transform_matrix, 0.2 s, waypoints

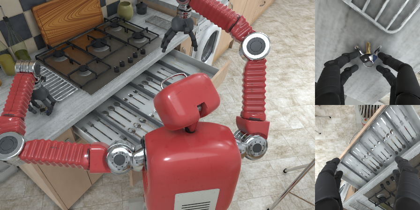R 542 -50 455, 0 0 -100, 0 100 0, 126, tips 18 -74 147, 18 74 147, -18 74 147, -18 -74 147. L 453 600 198, -2 6 -100, -23 -97 -6, 46, tips 18 32 147, 18 -31 147, -18 -31 147, -18 31 147. Camera -331 209 1021, 67 -14 -73, -15 -99 5
right matrix: -1.000 0.000 -0.001 0.542 0.000 1.000 0.000 -0.050 0.001 0.000 -1.000 0.455; gripper: 0.126; thumb: 0.018 -0.074 0.147; index: 0.018 0.074 0.147; middle: -0.018 0.074 0.147; ring: -0.018 -0.074 0.147
left matrix: 0.972 -0.233 -0.018 0.453 -0.231 -0.971 0.062 0.600 -0.031 -0.056 -0.998 0.198; gripper: 0.046; thumb: 0.018 0.032 0.147; index: 0.018 -0.031 0.147; middle: -0.018 -0.031 0.147; ring: -0.018 0.031 0.147

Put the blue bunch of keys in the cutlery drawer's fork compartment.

left matrix: 0.973 -0.232 -0.018 0.453 -0.231 -0.971 0.064 0.600 -0.033 -0.058 -0.998 0.197; gripper: 0.036; thumb: 0.018 0.028 0.147; index: 0.018 -0.025 0.147; middle: -0.018 -0.025 0.147; ring: -0.018 0.025 0.147
